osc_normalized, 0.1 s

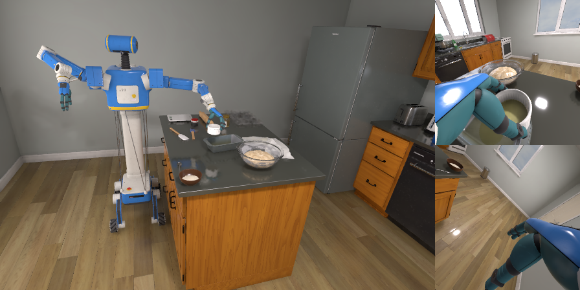R 462 -328 299, 0 0 -100, 100 0 0, 96, tips 15 -12 123, 21 106 124, 4 106 125. L 615 554 175, 47 -33 -82, -58 -82 0, 82, tips 16 2 124, 21 -95 126, 4 -94 125. Base. Camera 2137 103 780, -87 27 -42, 27 96 6

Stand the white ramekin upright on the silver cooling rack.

[0.000, 0.000, 0.000, 0.000, 0.000, 0.000, -1.00, 0.000, 0.000, 0.000, 0.000, 0.000, 0.000, 0.000, 0.000, 0.000, 0.000, 0.000, 0.000, 0.000, 0.000, 0.000, -0.39, 0.000, 0.000, 0.000, 0.000, 0.000, 0.000, 0.000, 0.000, 0.000, 0.000, 0.000, 0.000]
